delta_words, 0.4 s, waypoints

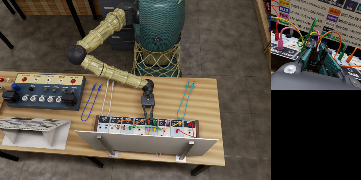R -8 1235 447, 1 0 -100, -100 0 -1, 13. Base. Camera 2160, -6 88 46, 100 7 0

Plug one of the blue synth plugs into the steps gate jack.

R up 5 away 21 tipaway 1 open 15 B500500500
